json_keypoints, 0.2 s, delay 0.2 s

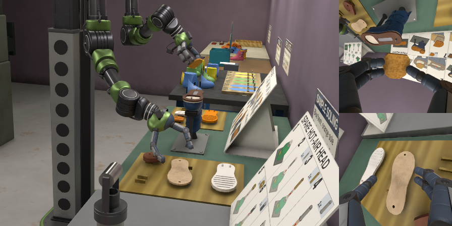R 466 -547 842, 57 -49 -67, -82 -44 -37, 81, tips 0 -50 146, 12 48 147, -12 48 147. L 455 -112 1060, 54 -46 -71, 43 87 -24, 40, tips 0 29 129, 12 -28 131, -12 -29 131. Base. Camera 655 -1740 1305, -17 95 -27, 98 19 5
{"right": {"points": [398.6, -488.5, 922.3, 507.6, -524.5, 861.0, 425.3, -569.2, 823.7], "thumb": [0.0, -49.6, 145.5], "index": [11.5, 48.4, 146.7], "middle": [-11.5, 48.3, 146.6]}, "left": {"points": [390.9, -57.1, 1145.1, 468.3, -85.5, 1052.9, 442.5, -138.1, 1067.2], "thumb": [0.0, 28.9, 129.3], "index": [11.5, -28.5, 130.7], "middle": [-11.5, -28.6, 130.7]}, "base": [0.0, 0.0, 0.000]}

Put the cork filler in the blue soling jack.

{"right": {"points": [398.5, -488.5, 922.3, 507.7, -524.3, 861.0, 425.0, -569.3, 823.6], "thumb": [0.0, -50.3, 145.5], "index": [11.5, 48.0, 146.7], "middle": [-11.5, 49.1, 146.5]}, "left": {"points": [401.2, -100.8, 1140.1, 475.6, -140.5, 1051.8, 445.5, -174.4, 1053.3], "thumb": [0.0, 23.3, 127.4], "index": [11.5, -24.3, 129.6], "middle": [-11.5, -24.9, 129.7]}, "base": [0.1, -0.1, 0.000]}
